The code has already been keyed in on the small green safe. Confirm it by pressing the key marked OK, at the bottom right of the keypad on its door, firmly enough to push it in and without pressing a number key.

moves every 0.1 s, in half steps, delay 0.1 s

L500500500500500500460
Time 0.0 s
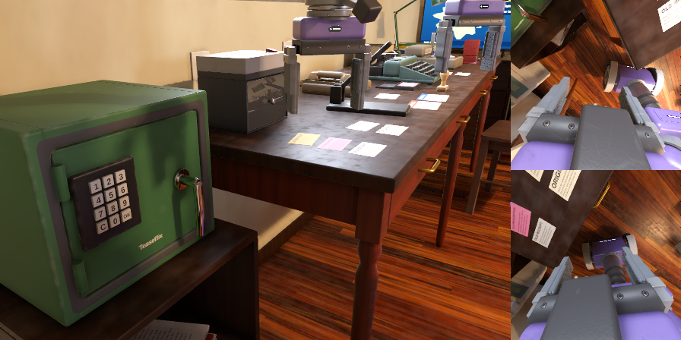C521 R607527457500600500598500520094e659439411 L530534404500600500598500520094e568431358

L487508498504498504460
L467520495512496513460
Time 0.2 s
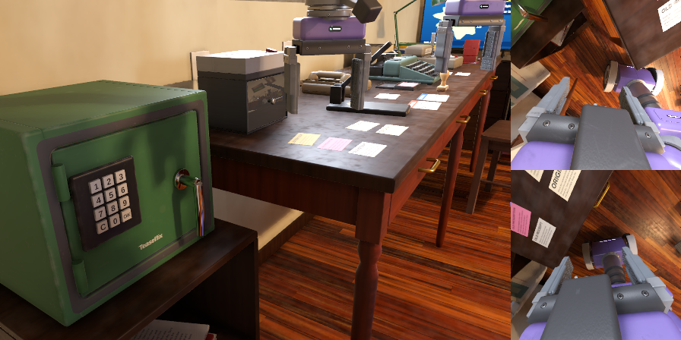C521 R607527457500600500598500520094e659439411 L529535404500600500598500520094e568431358

L447530489520494519460
L435536487524492523460
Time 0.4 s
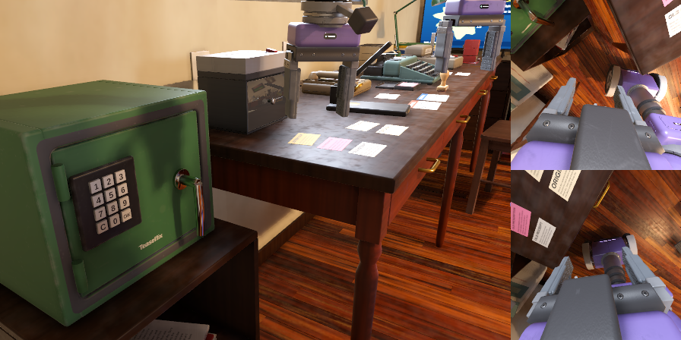C521 R607527457500600500598500520094e659439411 L525537404494600505597505522066e568431358

L428540487524490528460
L428542487523490530460
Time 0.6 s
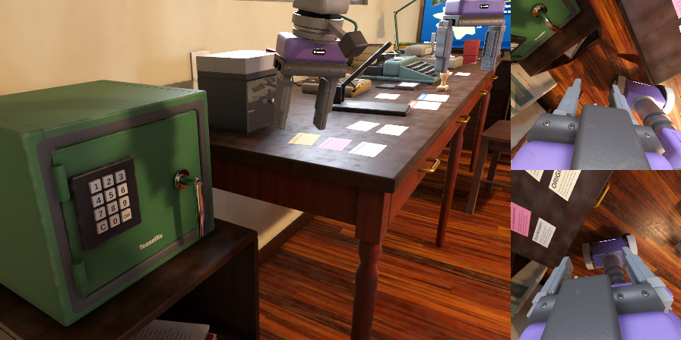C521 R607527457500600500598500520094e659439411 L520540403487598512596509525054e567432357

L428540487521490529460
L427538486521490529473
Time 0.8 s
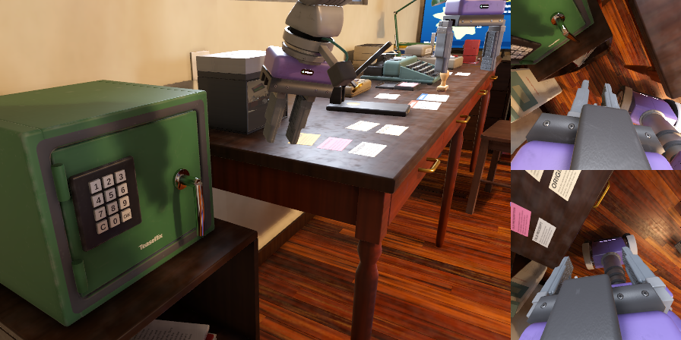C521 R607527457500600500598500520094e659439411 L510546401474594521593519531020e565433358

L425540485522490531500
L426540483521490533500
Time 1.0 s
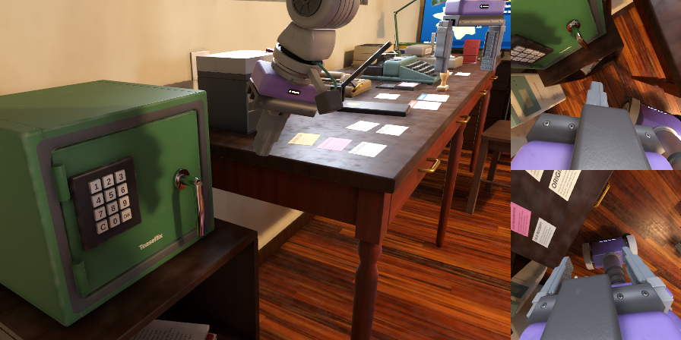C521 R607527457500600500598500520094e659439411 L503550399463589527590526536000e561435360

L426538483520490532500
L426536483518490531500
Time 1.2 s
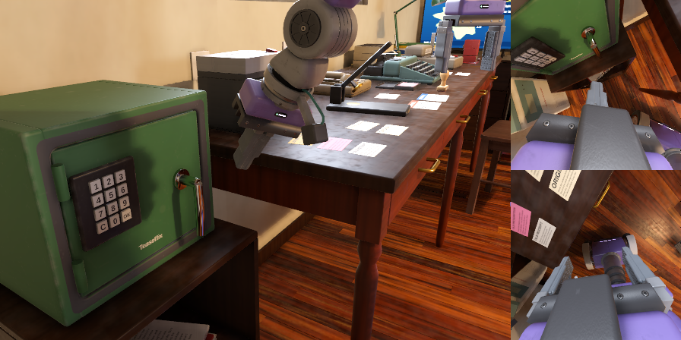C521 R607527457500600500598500520094e659439411 L497553398455584531586532540000e556439363

L434534485516492530500
L446528487512494526500
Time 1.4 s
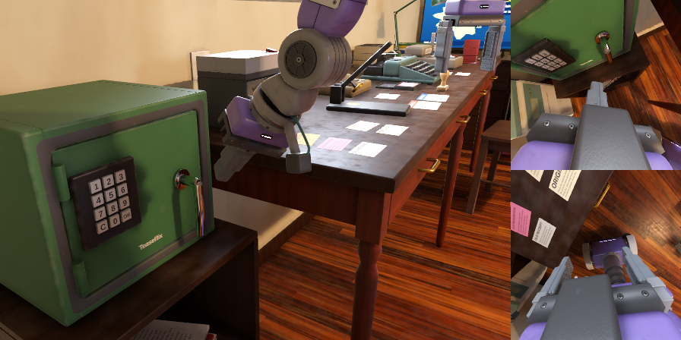C521 R607527457500600500598500520094e659439411 L489557396445576534580538545000e550444365

L464518491509496518500
L479510494505496512500
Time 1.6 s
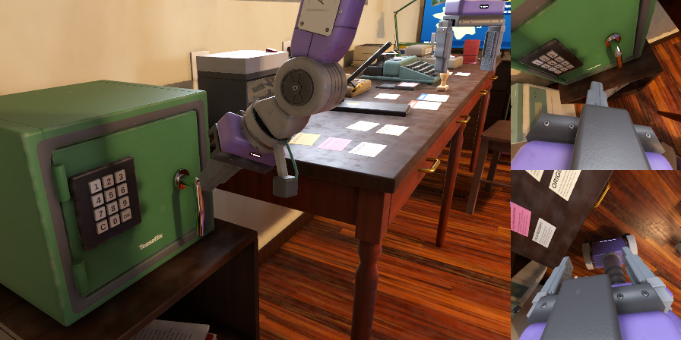C521 R607527457500600500598500520094e659439411 L482561394436567536575545549000e545449368

L490504497
L496502500
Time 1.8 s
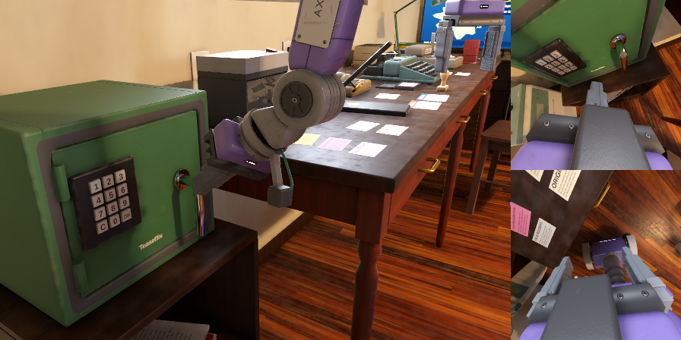C521 R607527457500600500598500520094e659439411 L480561393433565537573546551000e543452369

hold
hold
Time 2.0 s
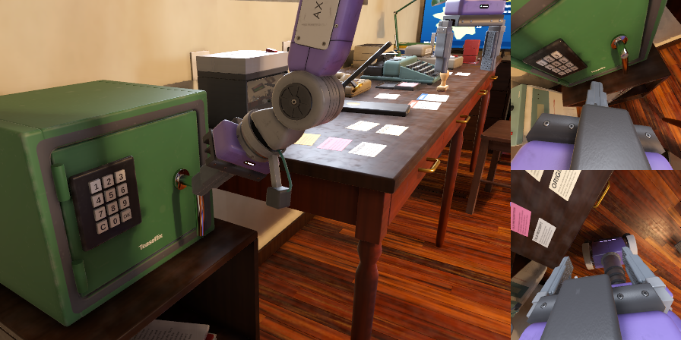C521 R607527457500600500598500520094e659439411 L480562393433564536572547551000e542452369

L496504498
L476522490
L451540482e462546490
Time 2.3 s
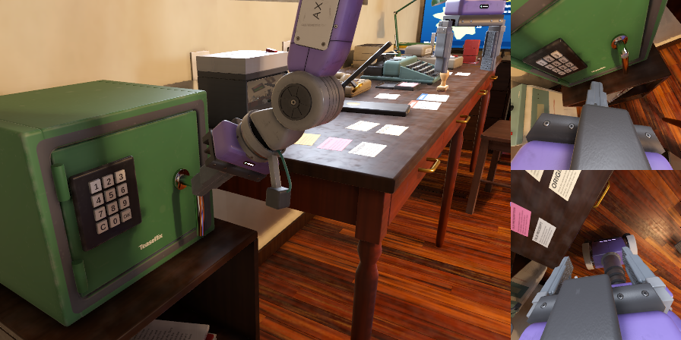C521 R607527457500600500598500520094e659439411 L479562393433564536572547551000e542453369

L429554476e454562488
L421556479500502500500
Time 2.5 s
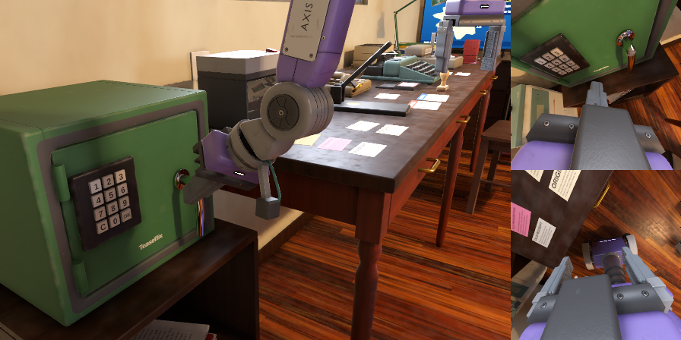C521 R607527457500600500598500520094e659439411 L475566392433564536572547551000e538457368

L424546491
L432532502
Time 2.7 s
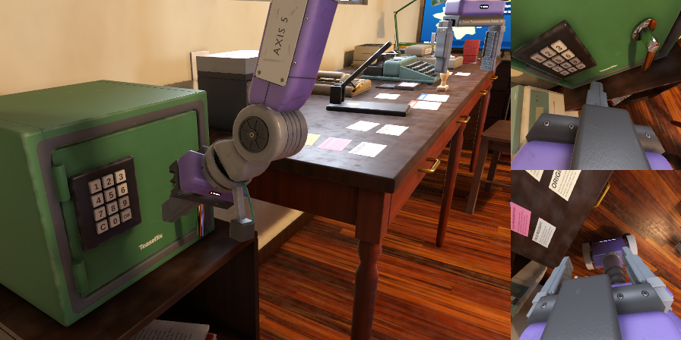C521 R607528456500600500598500520094e659439411 L466572389433565537573546551000e534465367

L449516513
L465504516
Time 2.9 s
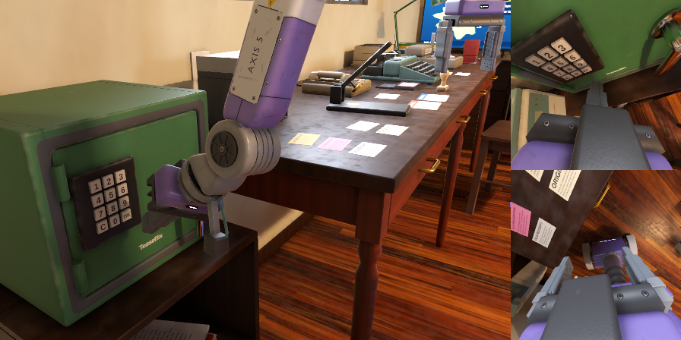C521 R607527457500600500598500520094e659439411 L460575389433565537573546550000e530470367

L476498517
L482498513
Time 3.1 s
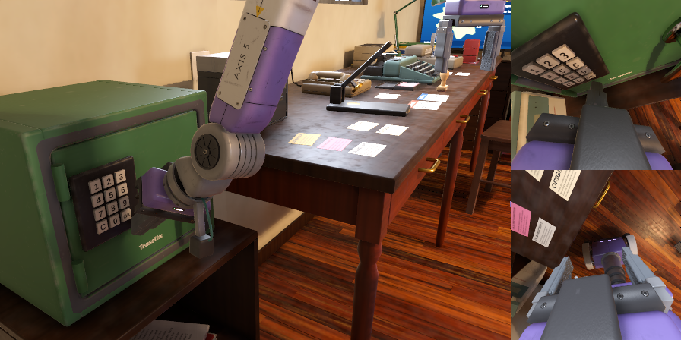C521 R607527457500600500598500520094e659439411 L455577390433565537573546550000e529473367

L489500508
L493500505502500501500
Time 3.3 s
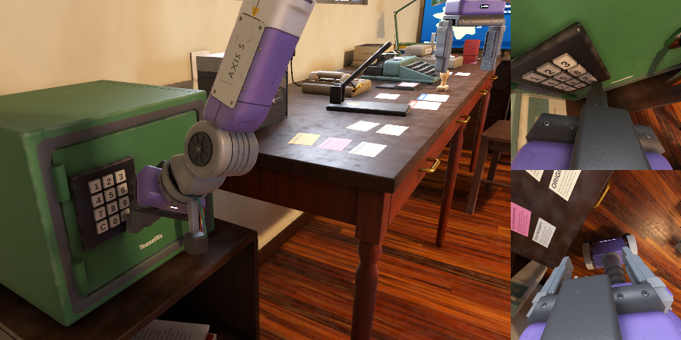C521 R607527456500600500598500520094e659439411 L453576392433565537573546550000e529473367

L504500497
L517500488
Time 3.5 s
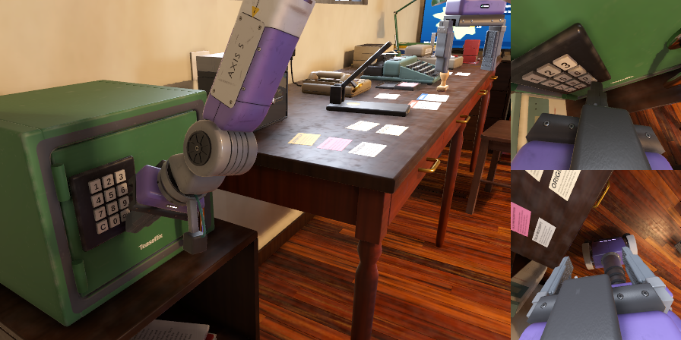C521 R607527456500600500598500520094e659439411 L453576392433565537573546551000e529474367

L528498480
L530498479
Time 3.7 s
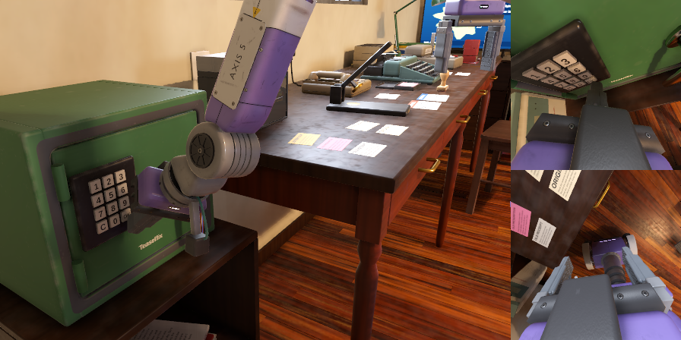C521 R607528457500600500598500520094e659439411 L454577391433564537573546551000e529473367

L520500487
hold
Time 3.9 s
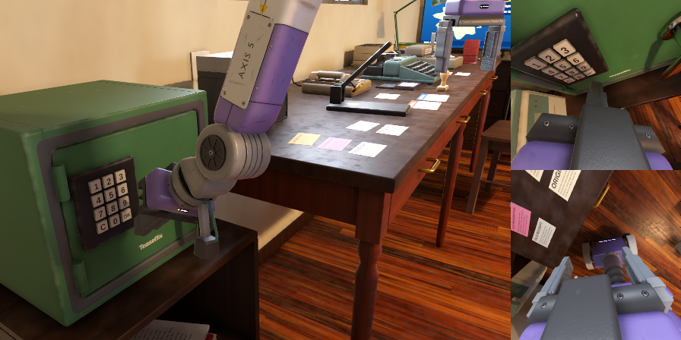C521 R607527457500600500598500520094e659439411 L458576389433564537573546551000e530471366

hold
hold
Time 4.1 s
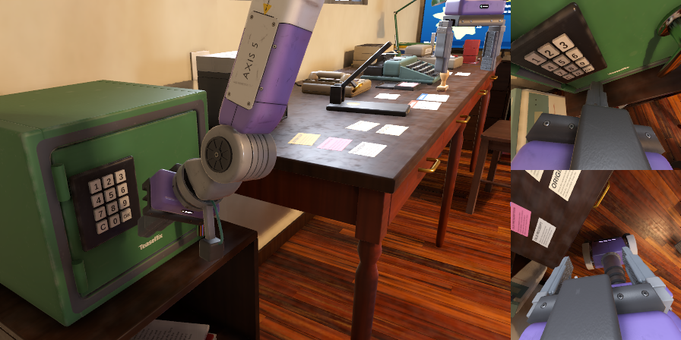C521 R607527457500600500598500520094e659439411 L459576388433564537573546551000e530471366

L517496488500500500540
L536492478500500500540
